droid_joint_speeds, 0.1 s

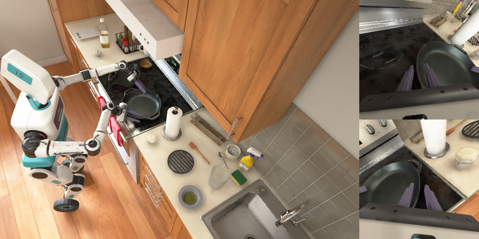R joints 81 1 -85 82 -147 77 105, 623 99 43, 75 14 -64, -18 -90 -40, 36. L joints 52 48 -25 68 -100 68 -4, 680 381 43, 63 -42 -65, -19 -90 40, 36. Torso joints 328. Base. Camera 628 -1028 1473, 16 60 -78, 99 -12 11

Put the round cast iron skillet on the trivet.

[0.00, 0.00, 0.00, 0.00, 0.00, 0.00, 0.00, 1.00, 0.00, 0.00, 0.00, 0.01, 0.00, 0.00, 0.01, 1.00, 0.000, 0.000, 0.000, 0.00]
